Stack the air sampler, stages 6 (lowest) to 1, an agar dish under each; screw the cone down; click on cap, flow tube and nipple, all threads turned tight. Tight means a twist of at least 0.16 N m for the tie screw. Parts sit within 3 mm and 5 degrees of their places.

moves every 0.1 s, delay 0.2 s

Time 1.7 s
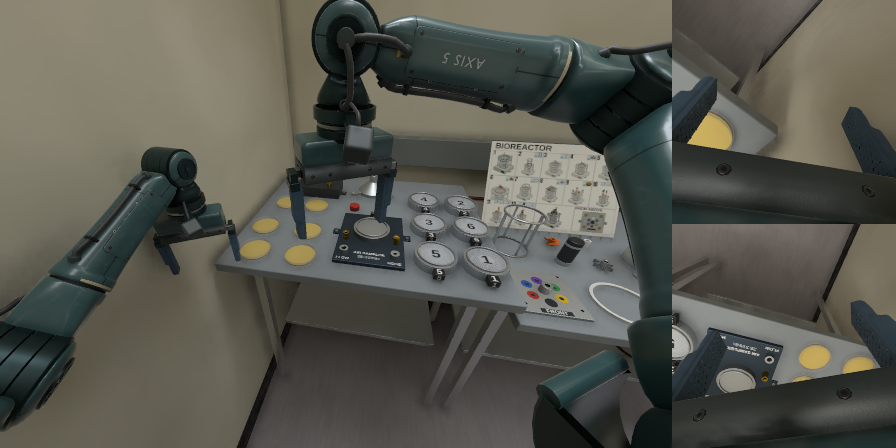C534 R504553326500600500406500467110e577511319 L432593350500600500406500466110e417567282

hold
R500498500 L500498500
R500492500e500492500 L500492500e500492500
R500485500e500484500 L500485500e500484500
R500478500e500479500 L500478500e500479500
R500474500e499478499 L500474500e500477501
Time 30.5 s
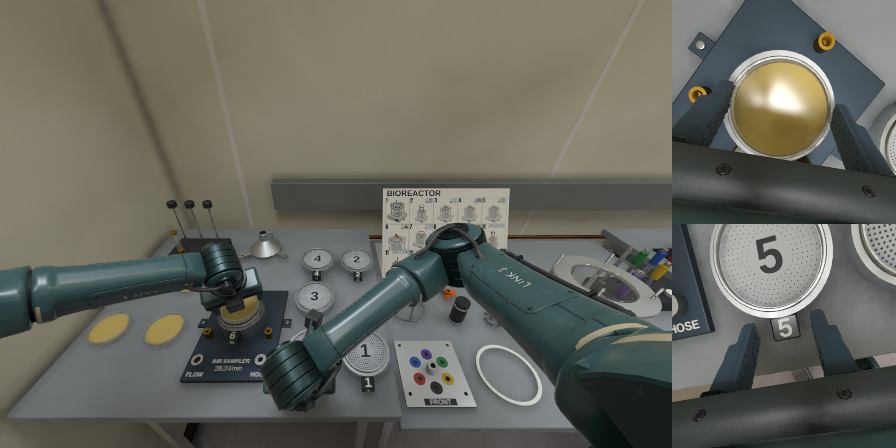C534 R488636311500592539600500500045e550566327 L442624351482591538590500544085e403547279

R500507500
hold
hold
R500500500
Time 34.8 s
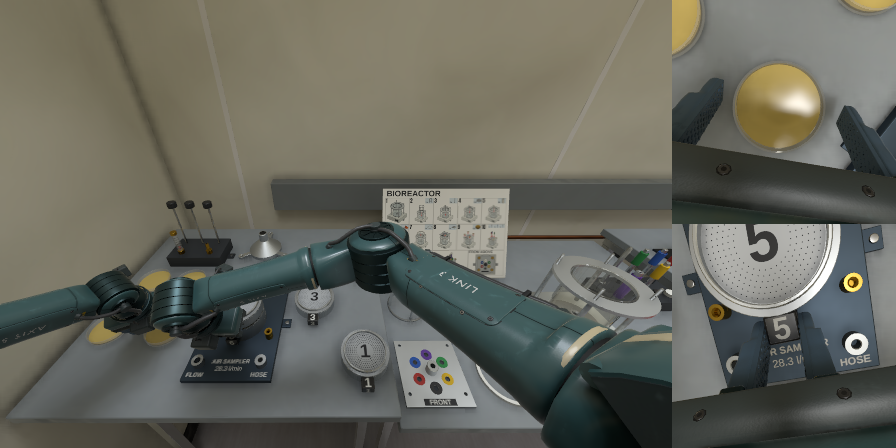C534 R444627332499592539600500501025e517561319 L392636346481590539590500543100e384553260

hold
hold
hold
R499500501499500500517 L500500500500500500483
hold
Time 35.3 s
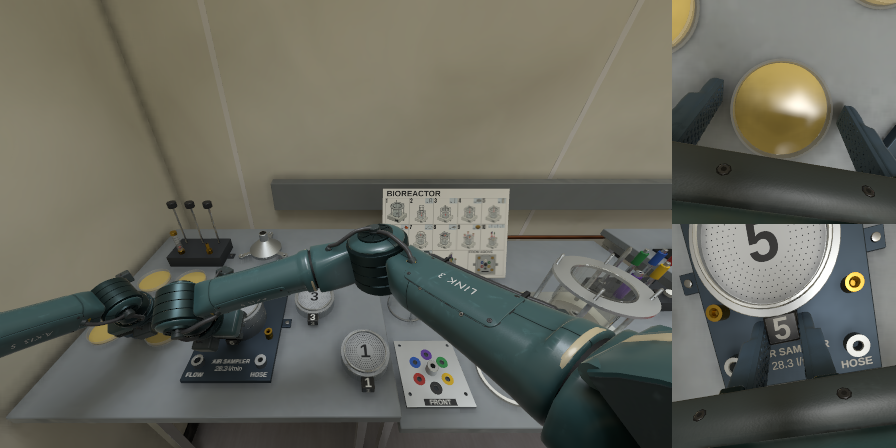C534 R444628332500592540600500501025e517561319 L392639346481590539590500543100e384554261

hold
hold
R500499500 L500499500
R500491500 L501493500e499493500
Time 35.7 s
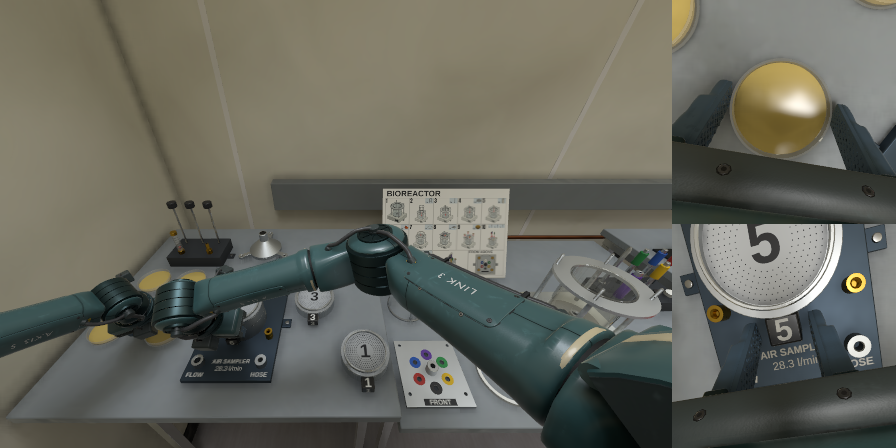C534 R444628332500592539600500501042e517561319 L392639346481590539590500543086e384554261

R501481501500500500503 L503483500500500500496e497488499
R505470505 L509471500e496483498
R509464512 L514463500e496480497
R519474525 L518457500e497478498
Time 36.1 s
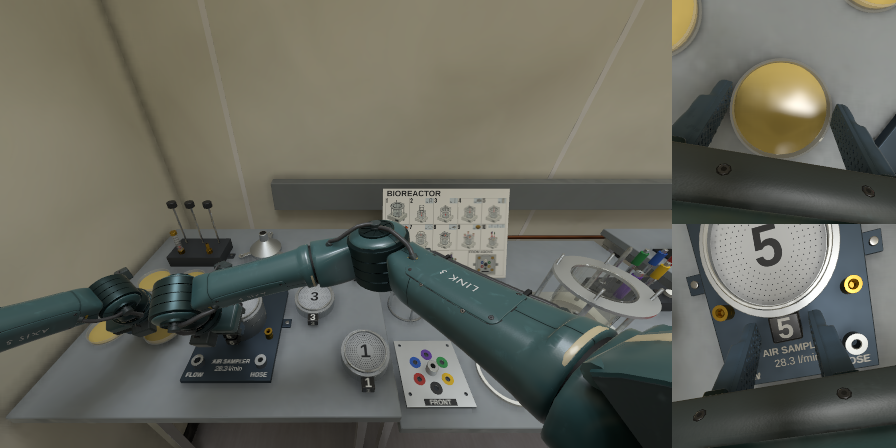C534 R444623332499592539600500501044e517559320 L393635346481590539590500543086e384552260

R528490537 L521457499e500478500
R532498543 L526459500
R532500543 L531464500
R532501543 L539479499
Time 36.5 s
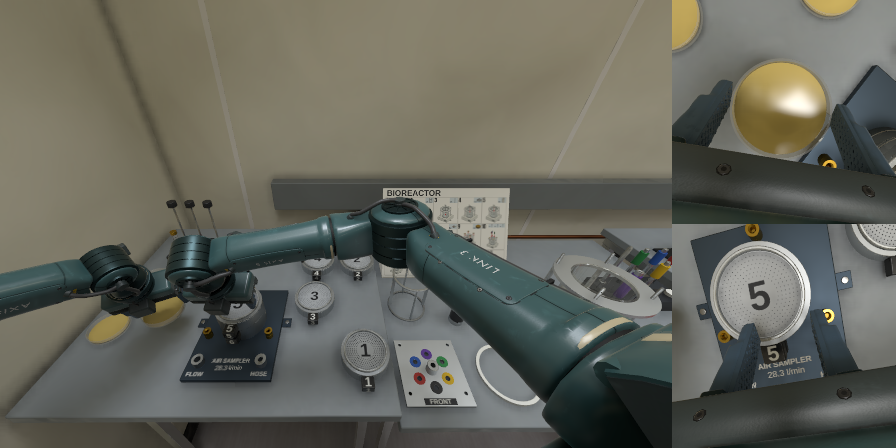C534 R452613342500592539600500501045e526553325 L400618346481590539590500544086e383542260

R532502543 L544496499
R531507542501501500500 L544508499
R531514541 L539513499
R529520539 L529512499
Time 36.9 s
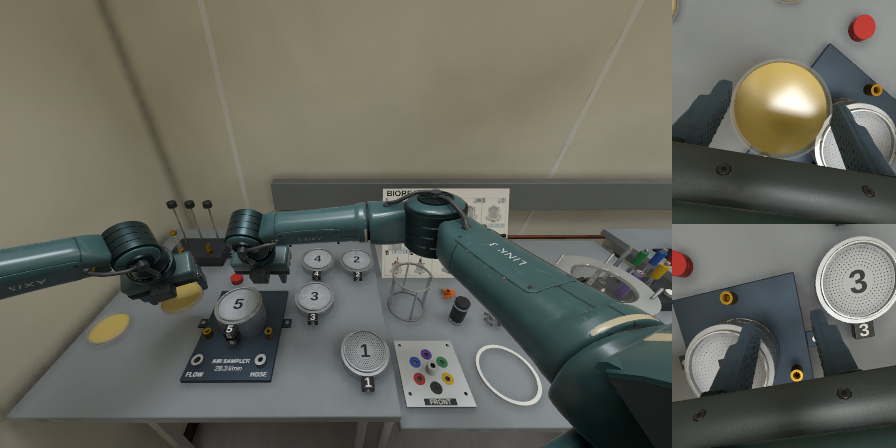C534 R466613361499592538600500501045e539552329 L416608346481590539590500544086e386538264

R528523538 L518508499
R526524535 L508504500
R524524531500501500500
R518519524 L500500500
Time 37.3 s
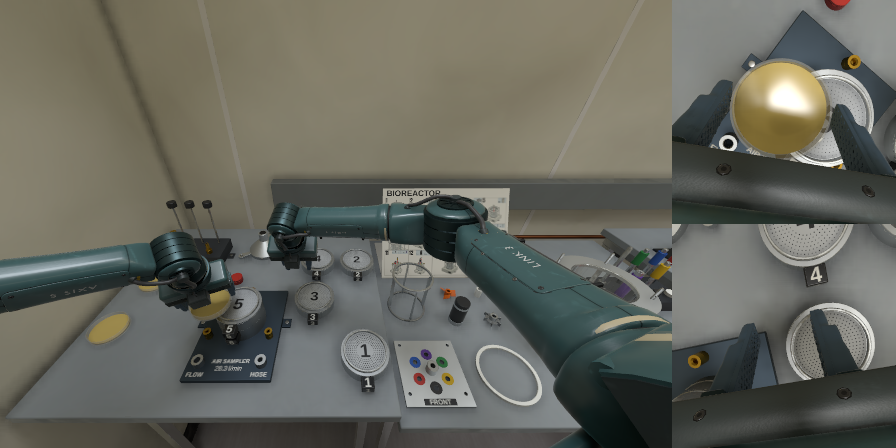C534 R478621378500592539600500500045e546556329 L429613345481590539590500544086e392541270

R512513516
R505506507
hold
hold
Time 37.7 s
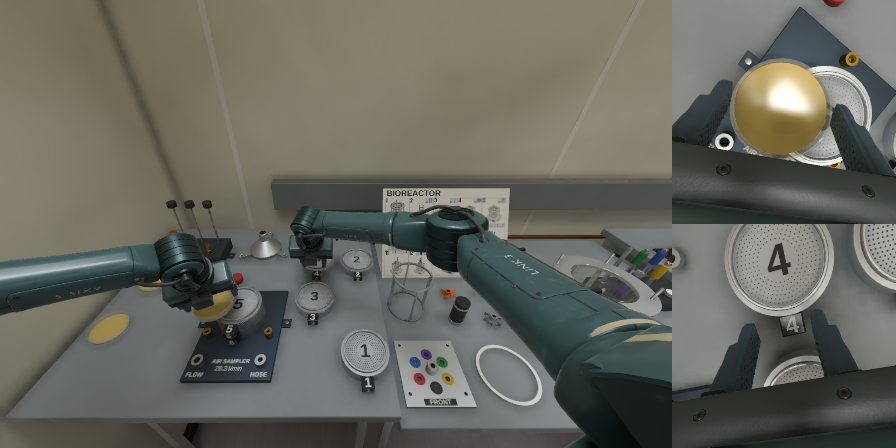C534 R487629388500592539600500499045e548560329 L430613345482590539590500544086e392541271

hold
hold
L506500503e506496505
Re499496501 L512501505
L519501508
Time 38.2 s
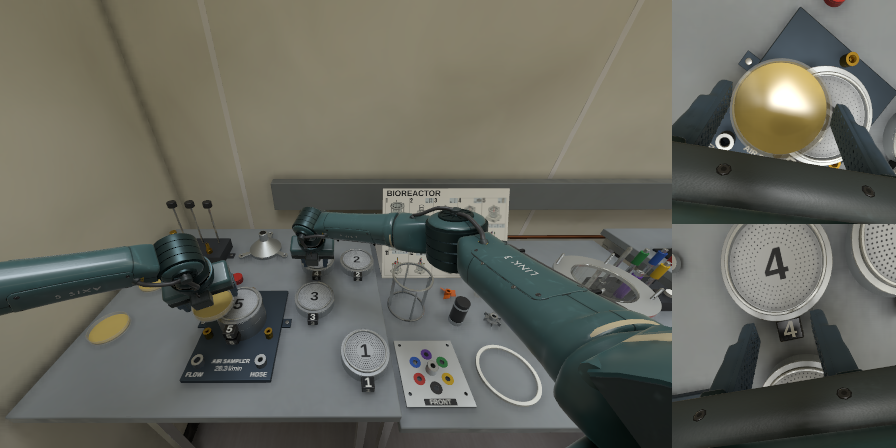C534 R487629389500592539600500499045e548560329 L430613345482590539590500544086e392541271

R500500500 L523502510
R501507497 L521506509
R501512496 L514508507
R501519495 L507508503
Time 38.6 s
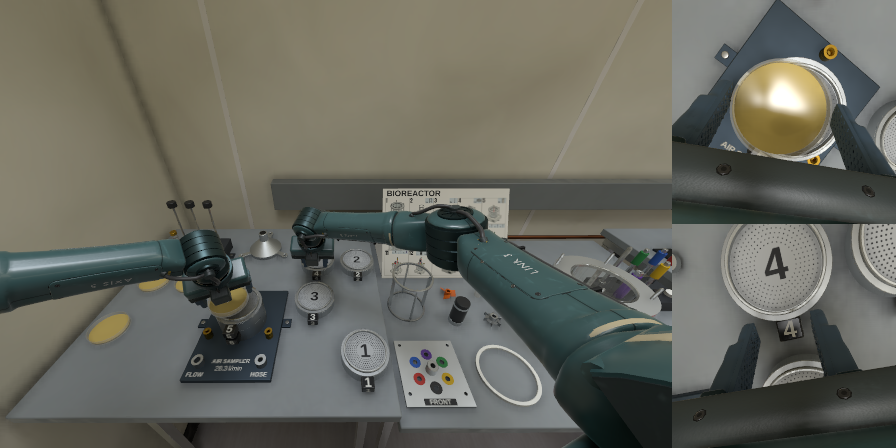C534 R487630389500592539600500499045e547559329 L439614349481590539590500543086e398540276

R500524497 L502507500
R500521499 L500505500
R500515499 L500504501
R500507499
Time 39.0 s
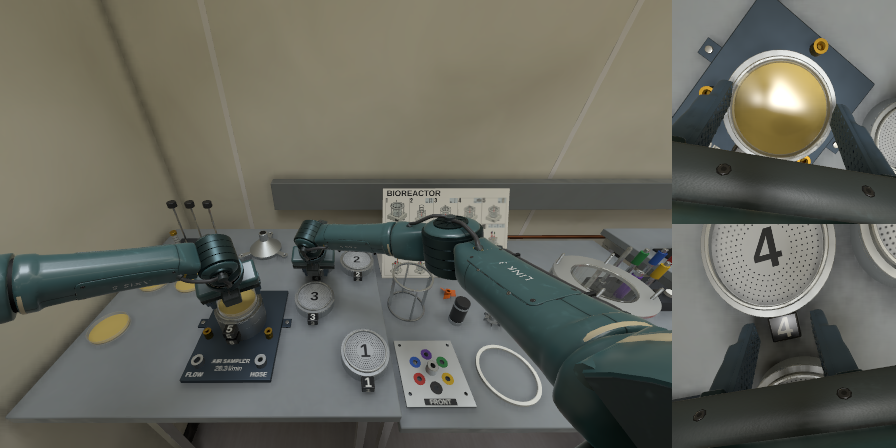C534 R487638387500592539600500499045e547563328 L441618350482590539590500544086e402543278

hold
hold
R500500501500500500470 L500501499499500500510
hold
R500500500
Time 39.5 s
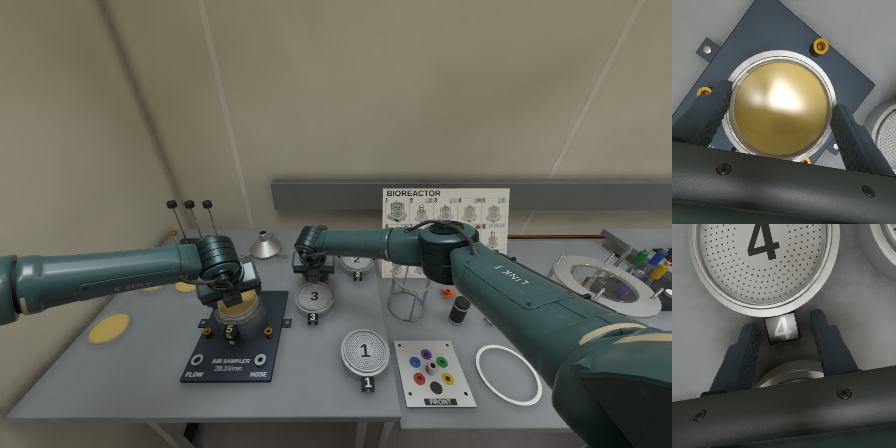C534 R487641387500592539600500499045e546565327 L441618351482590539590500544086e402543278

hold
hold
hold
R500498500 L500498500
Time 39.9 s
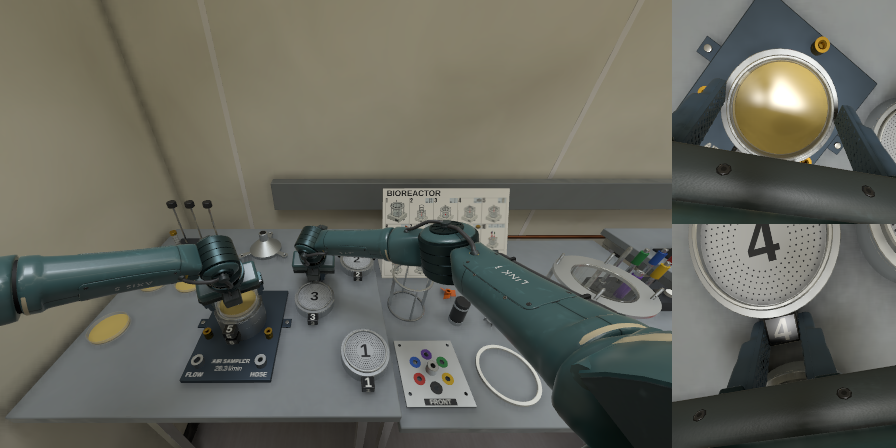C534 R487641387500592539600500499026e546565327 L441618350482591538590500544096e402544278

R500491500 L499491500
R499481499 L496484500500500500504
R496470490 L482483500
R492462480501499500500 L466487499
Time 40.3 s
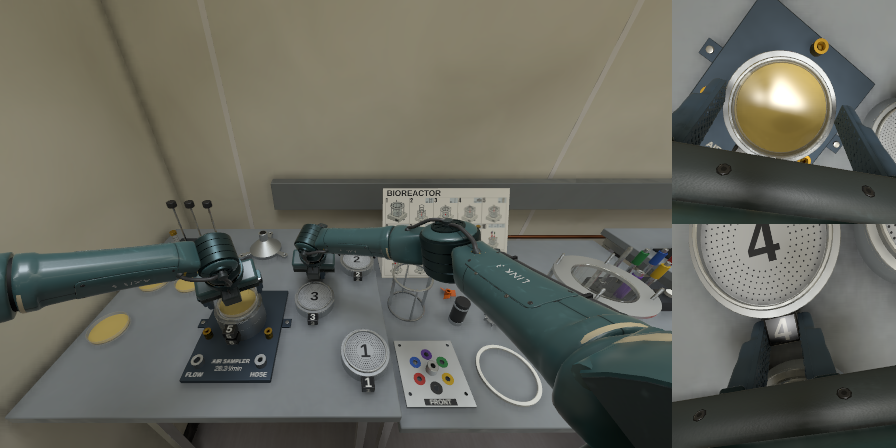C534 R487639387500592539600500499025e546564327 L441616350482591538590500543096e402543278

R488460472 L455490498
R486463466 L452493497
R484471460 L449495497501500500500
R482479456 L449496498
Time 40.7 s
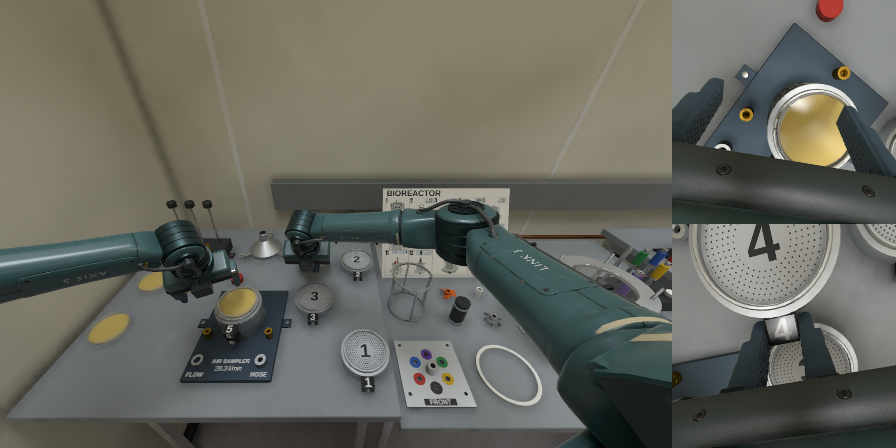C534 R484624378500592539600500500025e551557329 L426610350482591538590500543100e394540272

R481486452500499500500 L449497498e482499479
R480490452 L449499498e485499481
R481494454 L450504498e487502482
R483497457 L451510498e490505486
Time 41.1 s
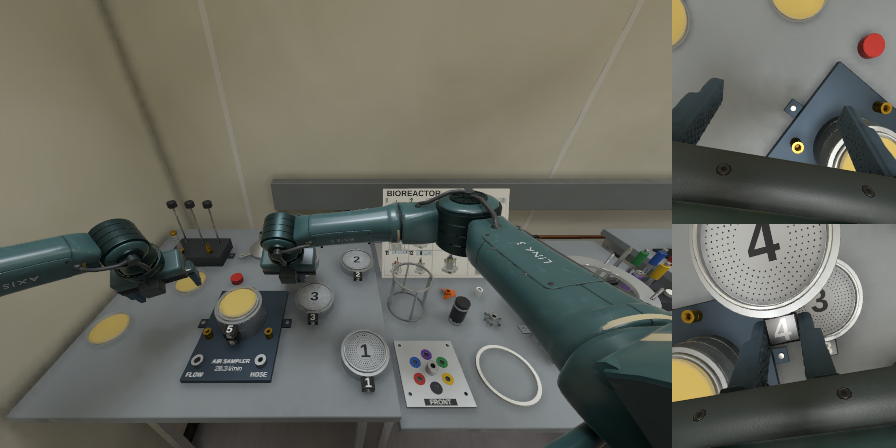C534 R476616358499592539600500501025e550553330 L404609348482590539590500543100e385540262

R487499467 L452515498
R492500479 L453519498
R496500490 L454523498
L457526499
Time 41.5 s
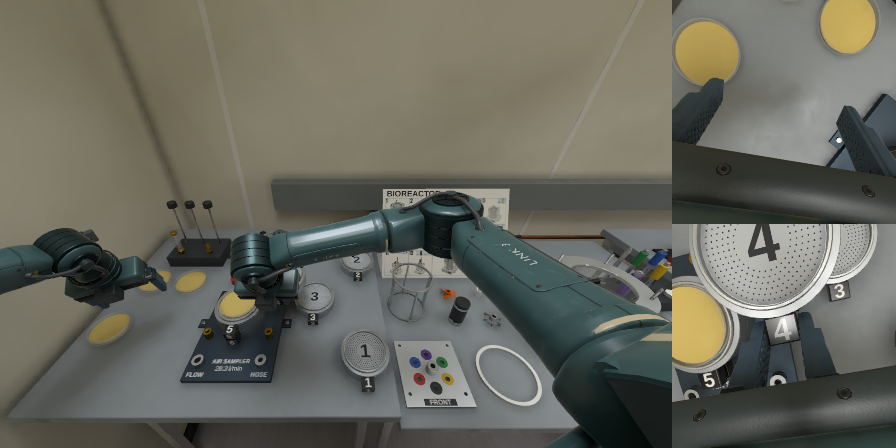C534 R470615343500592539600500501025e544553329 L383614347482590539590500543100e380542256

L460526498501500501500
L464523498
L472517499
L483512500
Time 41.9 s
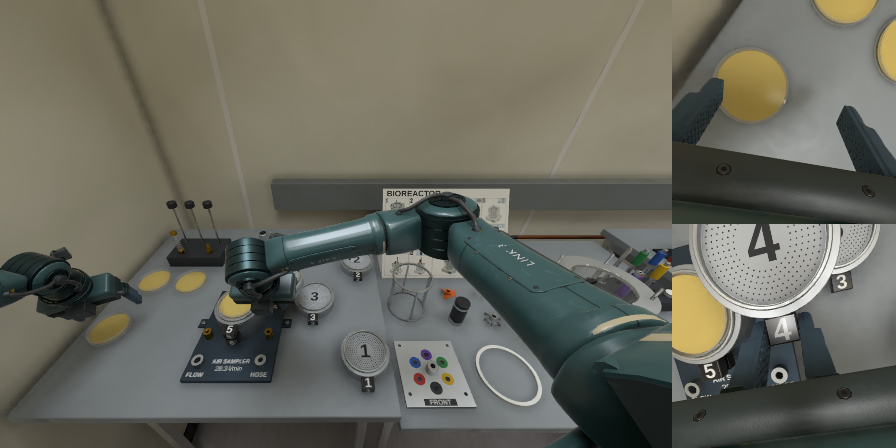C534 R469615341500592539600500501025e542554329 L364625346481590539590500543100e379549254

L493506500
hold
hold
R493500497
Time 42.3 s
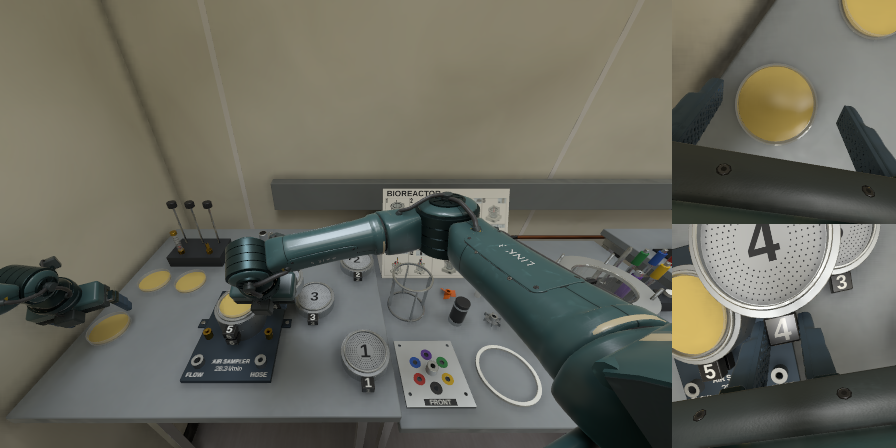C534 R469615341500592539600500501025e542554329 L358629346481590539590500543100e381553255

R484500493
R472501488 L499500500
R463501486
R459501484
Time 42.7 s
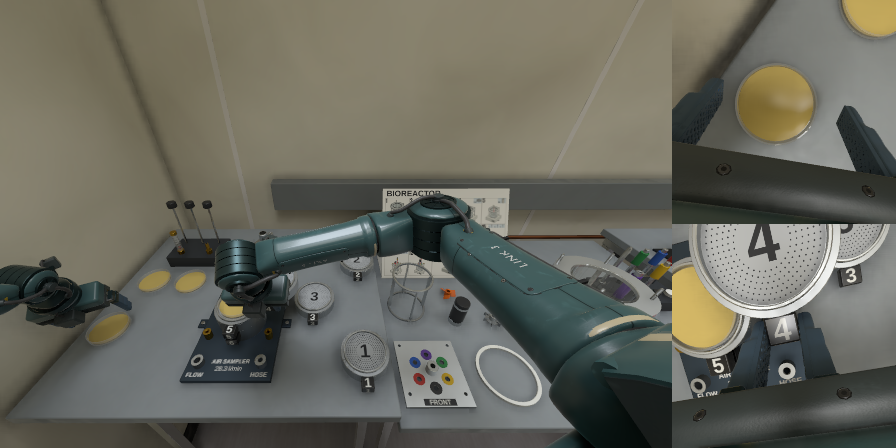C534 R464615339500592539600500501025e539554328 L358629346481590539590500543100e380553255

R459502484
R470507488 L500505500
R483512493500499501500 L499510500
R493511497 L499516500
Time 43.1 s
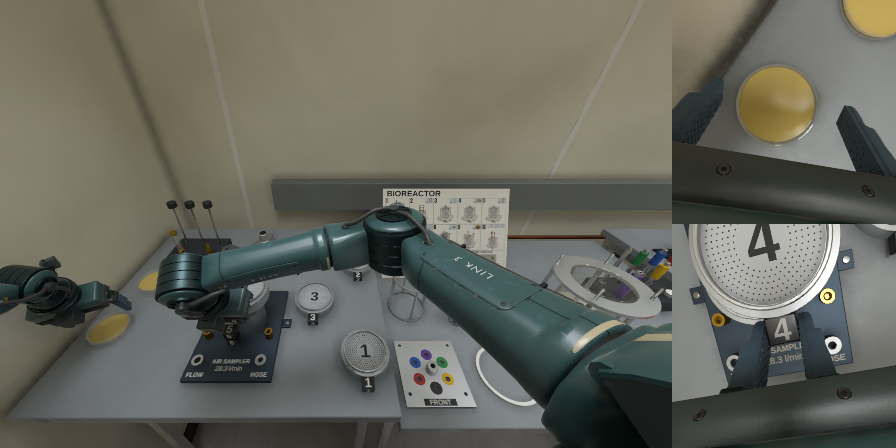C534 R447616333500592539600500501025e522556323 L358629346481590539590500543100e381553255

R498508499 L499519500
R500505500 L500518499
R500503500 L500512500
R500501500 L500506500
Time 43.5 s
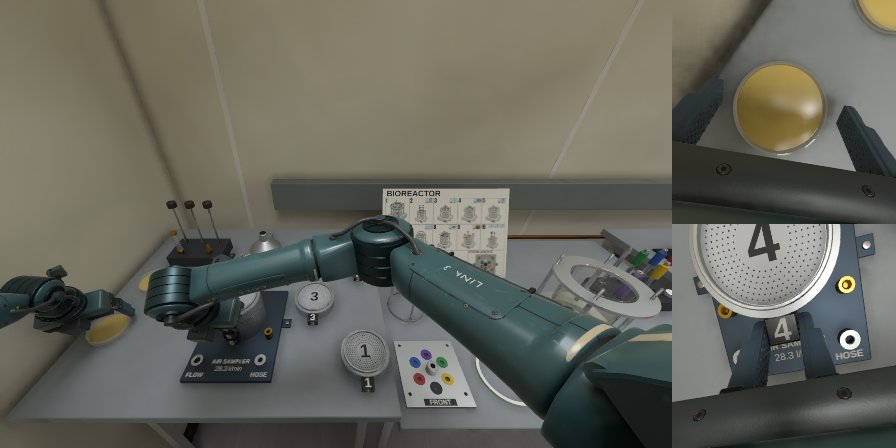C534 R444621332499592539600501502025e518558320 L357637346481590539590500543100e382557257

R500501500
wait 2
R500501501
R500501502499500500517 L500500500500500500483
hold
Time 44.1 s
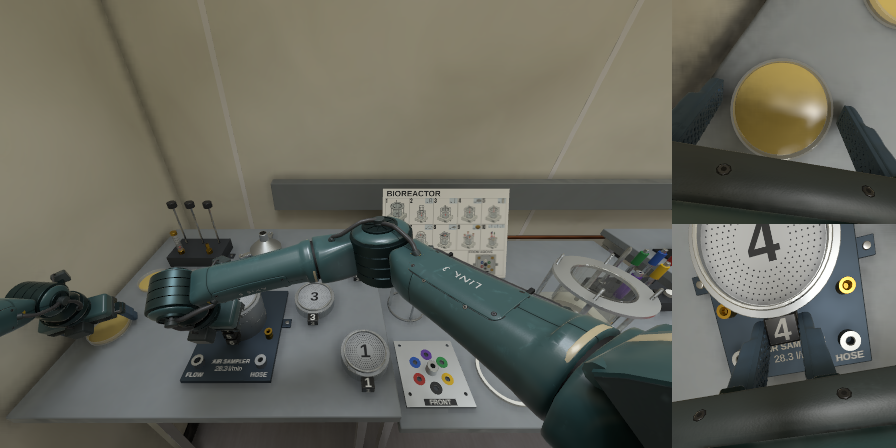C534 R444621332499592539600500502025e518559320 L357639346481590539590500543100e383559258

hold
R500500500
R500498500 L500498500
R500491500 L500492500
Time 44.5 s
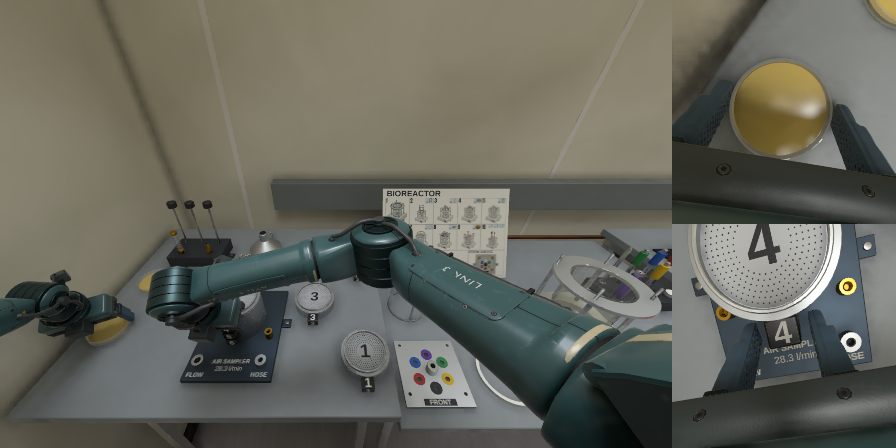C534 R444622332499592538600500502042e518559320 L357639346481590539590500543086e383559257

R501481500501500500503 L502483500500500500496
R508472497 L511473500
R519471493 L521465499
R533487494500501500500 L528461499
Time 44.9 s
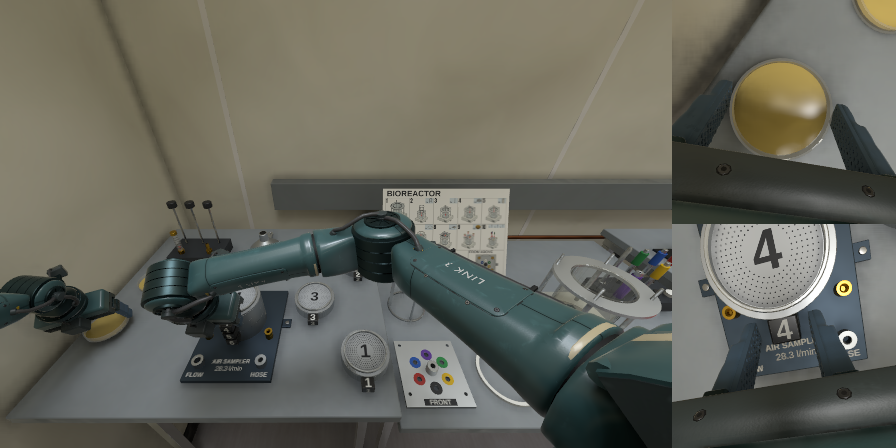C534 R445616332499592539600500502045e518557321 L358634346481590539590500543086e382557256

R544506498e539500515 L530460499e495475494
R547515512e543503513 L531462500e496475496
R543515527500501500500e544503510 L533463500
R541519532e544504507 L536466499
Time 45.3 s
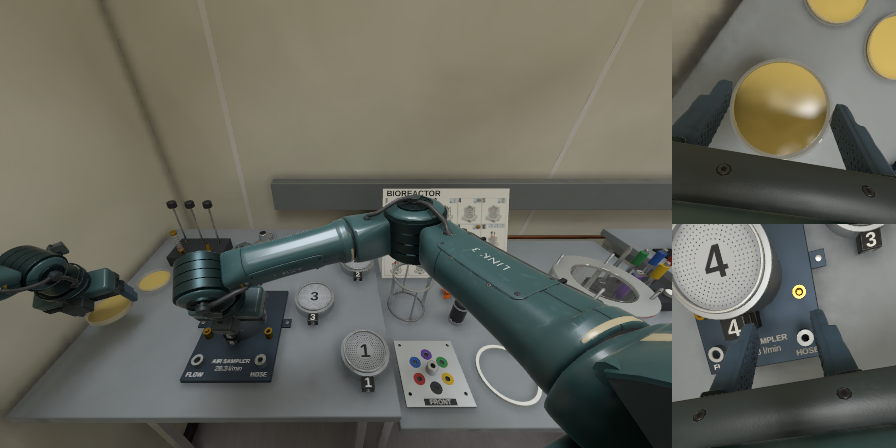C534 R460612330499592539600500501045e530553326 L370617346481590539590500543086e378546253

R539524531 L539470499
R536527529500501499500 L543478499
R532527525 L547487499
R524521519 L549497499499500500500
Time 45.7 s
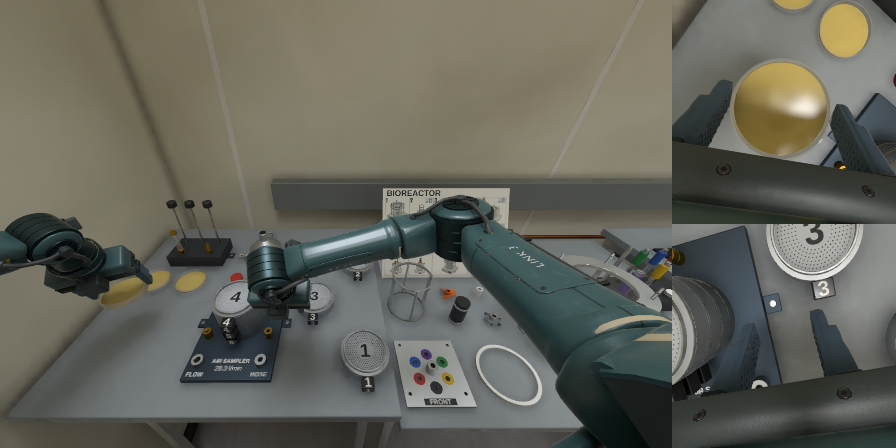C534 R478621343500592539600500500045e548555330 L386603346481590540590500544086e378538252

R517514513 L549503499
R508507506 L550507499e514497519
L549509499e517498522
L546509499
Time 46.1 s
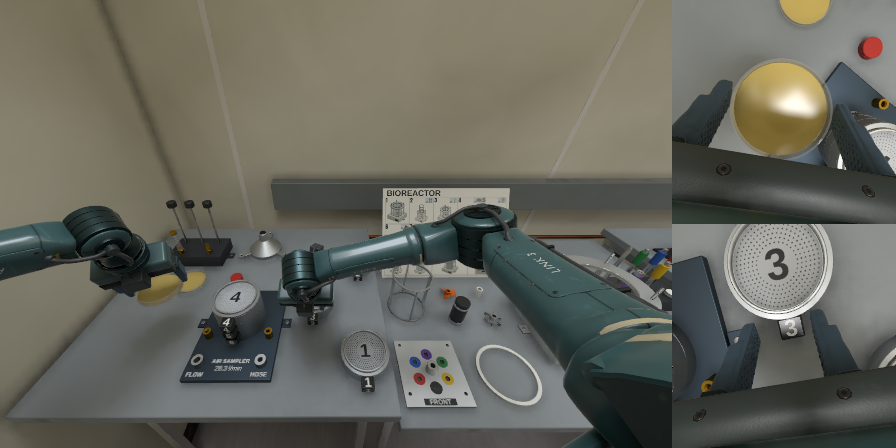C534 R487629351501592539600500499045e558559329 L407602345481590539590500544086e382536258

L541509498
R500500500 L531508499
L521505500
L510502500
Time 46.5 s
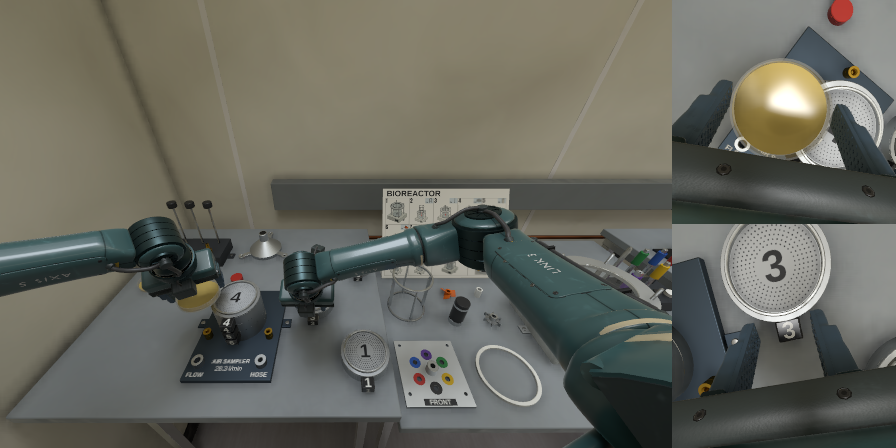C534 R487630351501592539600500499045e559559329 L426606345481590539590500544086e389536267

hold
hold
L506501502
L512501505
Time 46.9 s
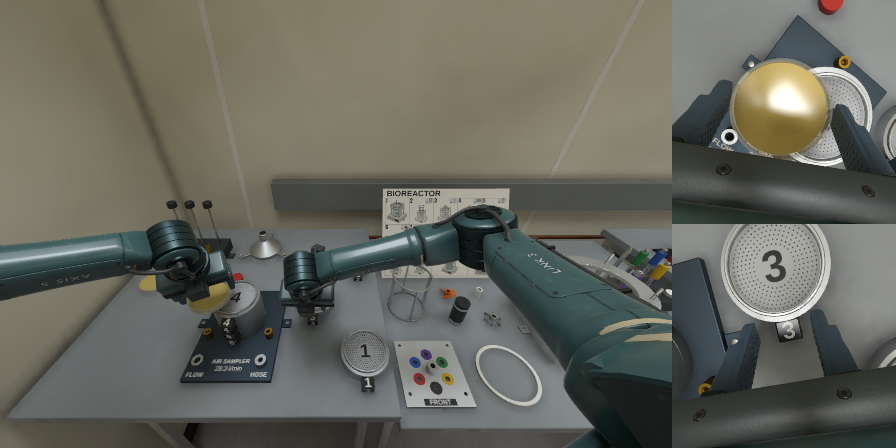C534 R487630351501592539600500499045e559559329 L430607345481590539590500544086e392537270

L520501509
R500501500 L524502510500500499500
R500506497 L521506508
R500512495500501500500 L513508506
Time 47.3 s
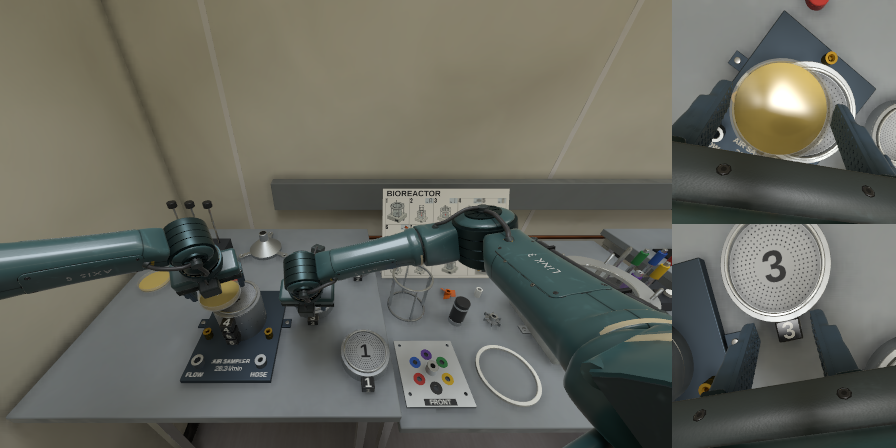C534 R487630351501592539600500499045e559559329 L436607348481590539590500543086e395538273

R499520495 L506509503
R499525497 L502508501
R500522498 L500505500
R500515499 L499503500
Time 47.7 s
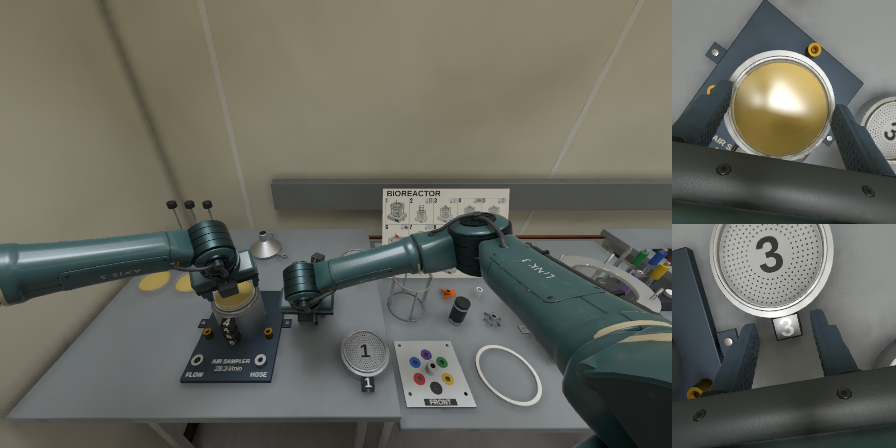C534 R487636349501592539600500498045e558562328 L441611350482590539590499543086e400540277

R500507500 L500502500
hold
R500500500
hold
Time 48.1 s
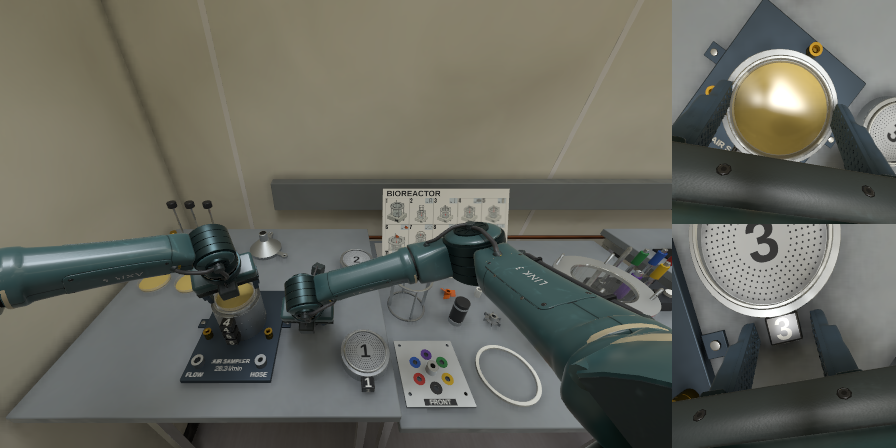C534 R487642349501592539600500498045e557566327 L441612350482590539590500543086e401541277

R500500500500500500470 L500501500500500499510
hold
hold
hold
R500500500
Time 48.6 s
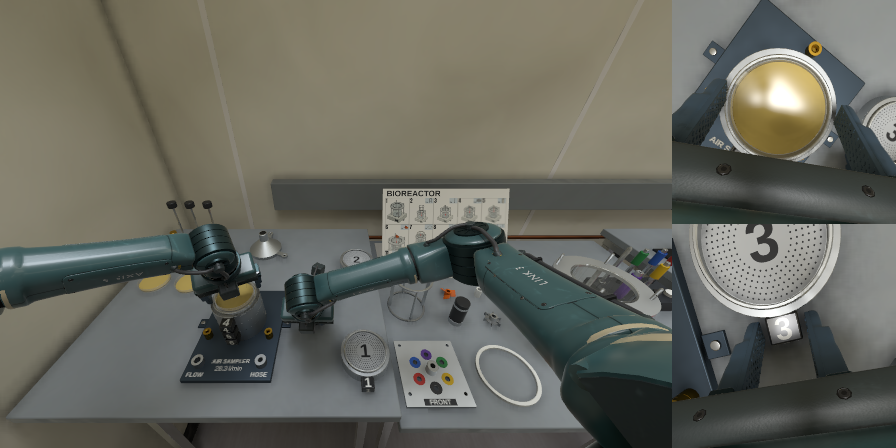C534 R487642349501592539600500498032e557566327 L441612350482590539590499543096e400541277

hold
R500499500 L500498500
R500494500 L499490500e499491499
R499486499 L496482501500500500504
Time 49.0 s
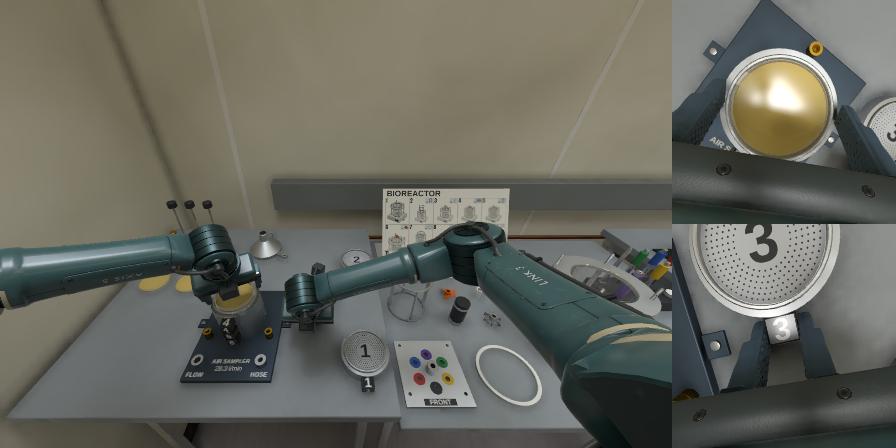C534 R487642349501592539600500498025e557566327 L441612350482590539590499544096e400541277

R496475497500499500500 L481479505500498501500
R494468494501497500500 L464483509500497501500
R492466492501496500500 L452491512500496500500
R491469491500497500500e497482505 L450501512500496500500
